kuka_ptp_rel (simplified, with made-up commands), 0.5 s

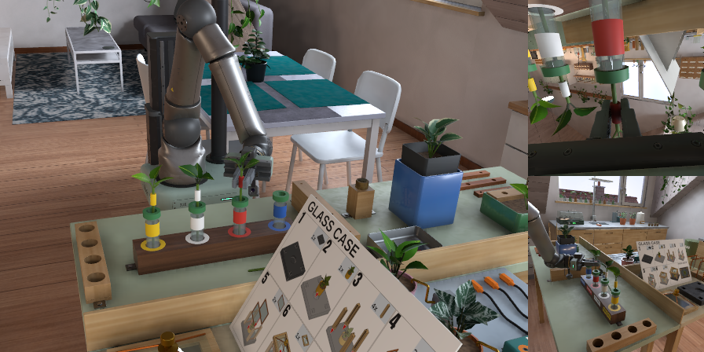R joints 3 20 27 136 -128 82 153, 553 13 177, 87 -50 1, 50 87 -1, 12. Torso joints 402. Camera 1649 -369 711, -85 34 -41, 35 93 4

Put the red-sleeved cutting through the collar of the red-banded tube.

PTP_REL {A1 -0.42, A2 2.14, A3 -0.39, A4 0.25, A5 -0.76, A6 1.88, A7 1.40}
GRIP(12.0)
